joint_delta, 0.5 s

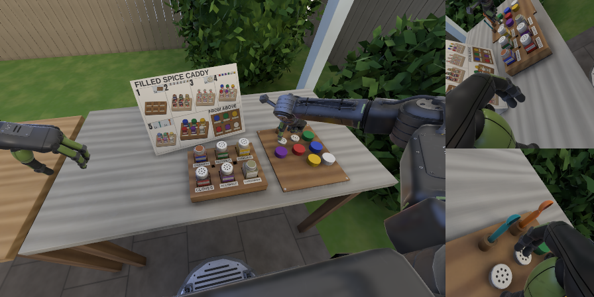R joints 88 49 -109 87 52 -79 109, 555 -377 54, 0 -2 -100, 50 -87 1, 59, tips 15 10 125, 24 84 126, 7 84 125, -10 40 66, -21 39 59. L joints 75 76 -64 98 119 -82 -58, 411 332 212, -1 0 -100, -17 99 0, 61, tips 15 -9 125, 24 -85 126, 6 -85 125, -10 -40 66, -21 -39 60. Torso joints 455. Base. Head -11 50. Camera 99 -14 572, 63 -12 -77, -19 -98 0

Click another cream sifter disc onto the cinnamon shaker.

R480482477475495535523486t500506500i500492500m500490501r500500500l500500500 L504499502499501495503501t500500500i500500500m500499500r500500500l500500500 T497 B500500500 E501500
